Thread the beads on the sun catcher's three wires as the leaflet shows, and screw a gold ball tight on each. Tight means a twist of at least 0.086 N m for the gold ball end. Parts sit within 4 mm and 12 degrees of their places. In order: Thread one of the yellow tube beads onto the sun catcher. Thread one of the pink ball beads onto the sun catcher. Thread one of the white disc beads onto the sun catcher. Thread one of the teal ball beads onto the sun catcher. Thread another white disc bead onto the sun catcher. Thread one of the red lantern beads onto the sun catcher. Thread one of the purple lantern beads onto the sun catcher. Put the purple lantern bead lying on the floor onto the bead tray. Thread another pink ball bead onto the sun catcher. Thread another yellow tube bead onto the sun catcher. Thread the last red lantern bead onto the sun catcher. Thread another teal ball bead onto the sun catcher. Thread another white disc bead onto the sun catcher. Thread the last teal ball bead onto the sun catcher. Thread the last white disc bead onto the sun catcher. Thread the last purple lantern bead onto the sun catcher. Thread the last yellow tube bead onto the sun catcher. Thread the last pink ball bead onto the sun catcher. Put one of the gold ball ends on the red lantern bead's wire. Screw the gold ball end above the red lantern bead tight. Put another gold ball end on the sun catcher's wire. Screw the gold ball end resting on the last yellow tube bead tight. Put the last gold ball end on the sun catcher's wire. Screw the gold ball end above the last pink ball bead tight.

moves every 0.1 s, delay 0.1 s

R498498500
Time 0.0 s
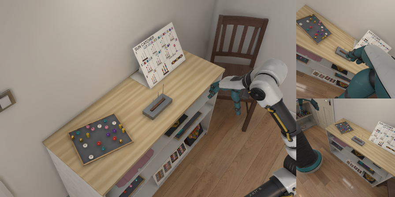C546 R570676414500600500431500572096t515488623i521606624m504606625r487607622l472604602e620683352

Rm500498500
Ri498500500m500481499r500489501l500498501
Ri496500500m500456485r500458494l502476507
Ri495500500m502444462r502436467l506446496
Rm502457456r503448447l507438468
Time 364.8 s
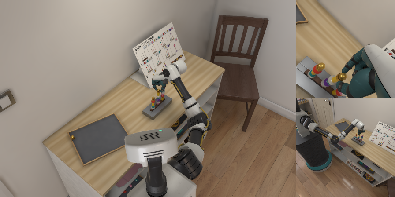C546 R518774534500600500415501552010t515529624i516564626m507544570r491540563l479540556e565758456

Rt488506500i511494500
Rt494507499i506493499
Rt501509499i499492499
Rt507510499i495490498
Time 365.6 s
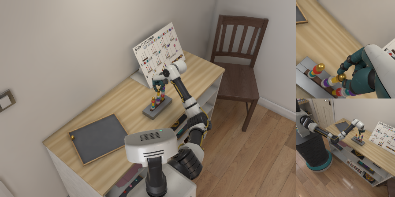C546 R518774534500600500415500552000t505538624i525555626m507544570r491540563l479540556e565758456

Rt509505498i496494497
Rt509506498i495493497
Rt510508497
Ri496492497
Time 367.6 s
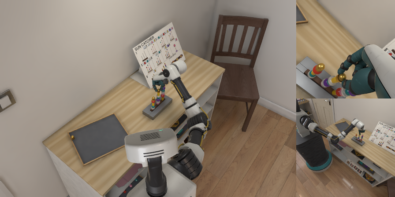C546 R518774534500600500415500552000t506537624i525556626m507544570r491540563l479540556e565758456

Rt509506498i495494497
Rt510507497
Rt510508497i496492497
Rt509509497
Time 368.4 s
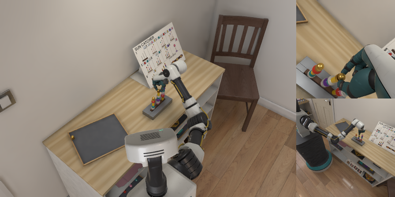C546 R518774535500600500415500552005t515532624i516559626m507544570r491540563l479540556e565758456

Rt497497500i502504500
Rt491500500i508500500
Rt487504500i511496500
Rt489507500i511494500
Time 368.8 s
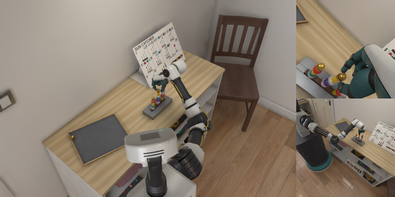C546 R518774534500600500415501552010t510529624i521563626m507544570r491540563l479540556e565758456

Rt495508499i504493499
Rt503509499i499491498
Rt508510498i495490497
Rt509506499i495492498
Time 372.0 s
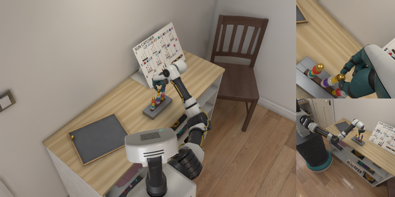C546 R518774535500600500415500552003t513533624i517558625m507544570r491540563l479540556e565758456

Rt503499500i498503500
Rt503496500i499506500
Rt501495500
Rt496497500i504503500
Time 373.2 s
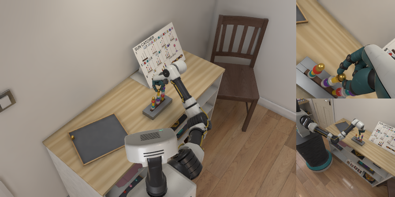C546 R518774534500600500415501552000t505538624i526555625m507544570r491540563l479540556e565758456

Rt508505499i496494498
Rt509505498i496494497
Ri496494497
Rt510507498i496493497
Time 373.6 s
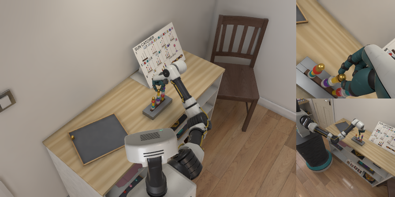C546 R518774534500600500415501552000t507535624i522557625m507544570r491540563l479540556e565758456

Rt510509497i496493497
hold
Rt508510497
Rt504500500i498501500
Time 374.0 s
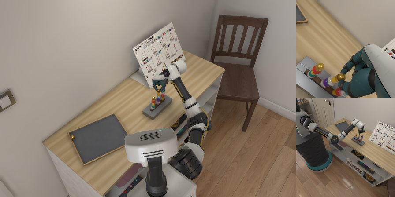C546 R518774535500600500415500552003t513533624i517559625m507544570r491540563l479540556e565758456

Rt503497500i498504500
Rt502495500i498505500
Rt499497500i502504500
Rt492499500i507501500
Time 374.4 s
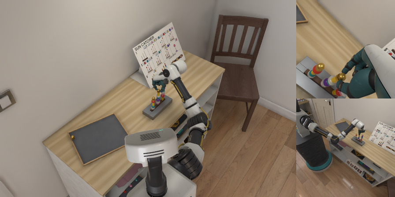C546 R518774534500600500415501552009t516530624i515563625m507544570r491540563l479540556e565758456

Rt487504500i511497500
Rt488506500i511494500
Rt494507500i506493500
Rt502509499i500492499
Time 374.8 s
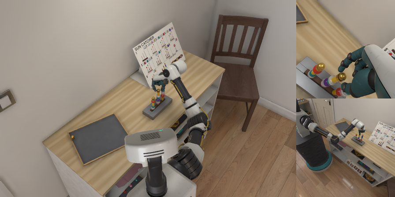C546 R518774534500600500415501552004t503533624i527560626m507544570r491540563l479540556e565758456

Rt507510498i495490497
Rt508509498i494490497
Rt508505499i496493498
Ri496494498
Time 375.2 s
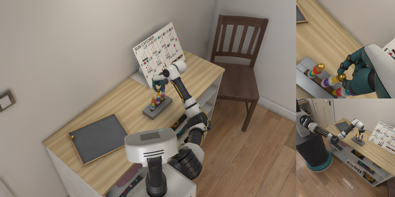C546 R518774534500600500415501552000t505539624i525555625m507544570r491540563l479540556e565758456

Rt509505499
Rt510506498i496494497
Rt510506498i496494497
Rt510507497i495493496
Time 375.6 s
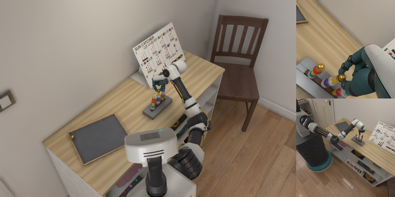C546 R518774534500600500415501552000t507535624i522557626m507544570r491540563l479540556e565758456

Rt510509497i496492497
R500498498t509510497
hold
Rt503498500i499503500
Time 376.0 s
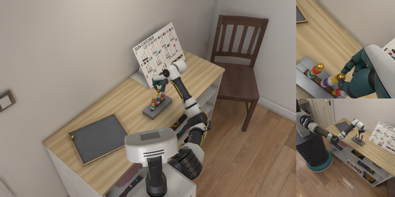C546 R518774535500600500415500552003t514533624i516559626m507544570r491540563l479540556e565758456

Rt502495500i499505500
Rt500496500
Rt495498500i505503500
Rt489502500i509499500
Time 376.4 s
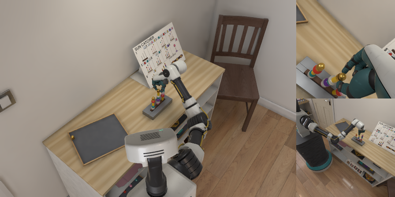C546 R518774534500600500415501552009t516529624i516563626m507544570r491540563l479540556e565758456

Rt487505500i512495500
Rt491507500i508493500
Rt498508499i502492499
Rt505510499i496491498
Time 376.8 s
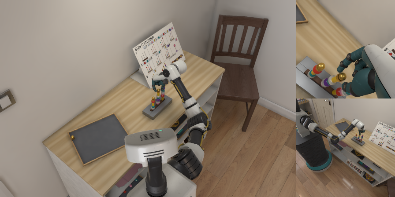C546 R518774534500600500415501552004t503533624i528559626m507544570r491540563l479540556e565758456

Rt509510498i495490497
Rt509505499i496493498
Ri496494498
Rt508505499
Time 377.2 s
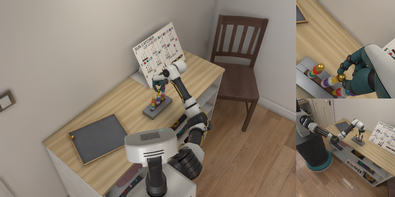C546 R518774534500600500415501552000t505538624i525555625m507544570r491540563l479540556e565758456

Rt509506498i496494497
Rt509507498i496494497
Rt510507498i496494497
Rt510508497i496493497
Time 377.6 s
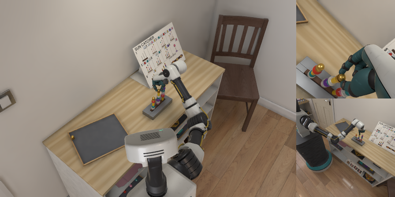C546 R518774534500600500415500552001t509535624i521557626m507544570r491540563l479540556e565758456

Rt509509497
hold
Rt504499500i499502500
Rt503496500i499505500
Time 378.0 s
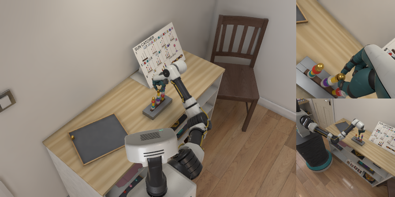C546 R518774535500600500415500552003t514533624i517558625m507544570r491540563l479540556e565758456

Rt502496500i498506500
Rt497497500i502504500
Rt491500500i508500500
Rt487504500i512496500
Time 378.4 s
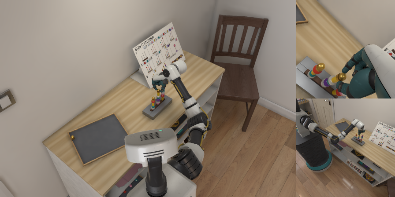C546 R518774534500600500415501552010t514529624i517564625m507544570r491540563l479540556e565758456

Rt489506500i511494500
Rt495508499i504493499
Rt503509499i498491499
Rt508510499i495490498
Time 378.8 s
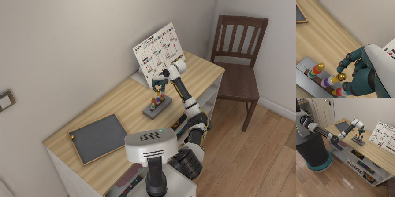C546 R518774534500600500415501552000t502535624i528557625m507544570r491540563l479540556e565758456

Rt509506499i495492498
Ri496494498
Rt508505499
Rt508506498i496494497
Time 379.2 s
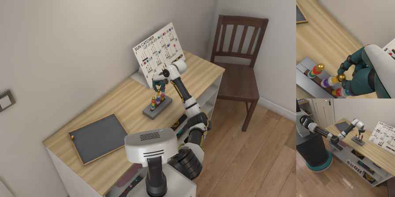C546 R518774534500600500415501552000t506537624i524555626m507544570r491540563l479540556e565758456

Rt509506498i495494497
Rt510507498
Rt510508498i496493497
Rt510509497i497492497
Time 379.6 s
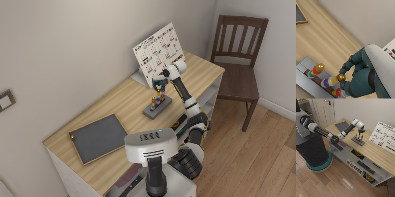C546 R518774534500600500415500552001t509534624i520557626m507544570r491540563l479540556e565758456

hold
Rt505500499i498501500
Rt503498500i499504500
Rt502496500i499506500
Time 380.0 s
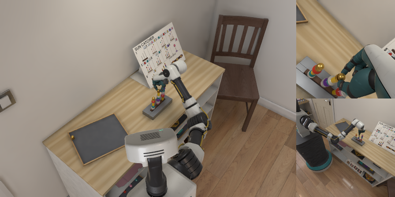C546 R518774535500600500415500552005t515532624i516559626m507544570r491540563l479540556e565758456

Rt499497500i501504500
Rt494498500i506501500
Rt488503500i510497500
Rt487506500i511494500
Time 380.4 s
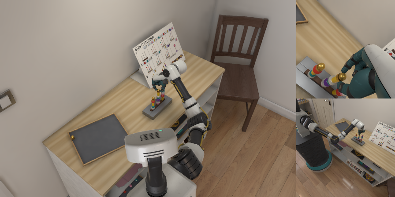C546 R518774534500600500415501552010t512529624i519563626m507544570r491540563l479540556e565758456

Rt492507500i507494500
Rt500508499i501493499
Rt507510499i496491498
Rt509510498i495490497
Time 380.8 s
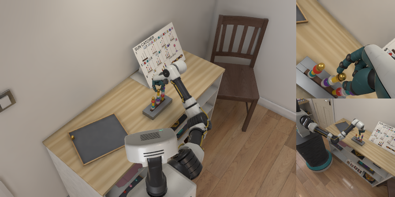C546 R518774534500600500415501552000t504537624i527556625m507544570r491540563l479540556e565758456

Rt508505499i496493498
hold
Rt508505499i496494497
Rt509505498i496494497
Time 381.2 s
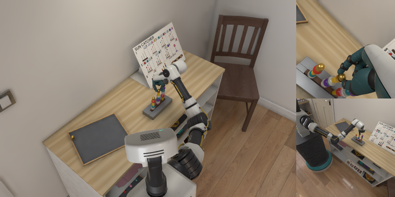C546 R518774534500600500415500552000t506537624i525555626m507544570r491540563l479540556e565758456

Rt510506498i495494497
Rt510507497i495493497
Rt510508497i496493497
Rt509510497
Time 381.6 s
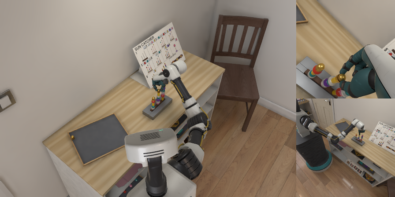C546 R518774534500600500415501552002t510534624i519558626m507544570r491540563l479540556e565758456

R500498498i499492497
Rt503499500i498503500
Rt503496500i498506500
Rt502495500
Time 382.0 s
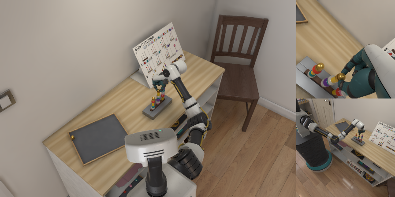C546 R518774535500600500415500552004t514533624i516560625m507544570r491540563l479540556e565758456

Rt497497500i504503500
Rt490501500i509499500
Rt487505500i512495500
Rt490507500i509493500
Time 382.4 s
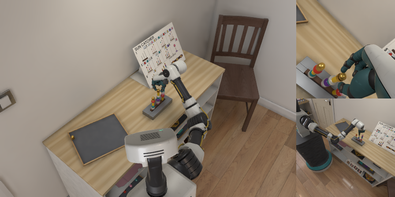C546 R518774534500600500415501552009t509530624i522563626m507544570r491540563l479540556e565758455

Rt497508499i503493499
Rt504509499i497491498
Rt508510498i495490497
Rt509506500i496493499
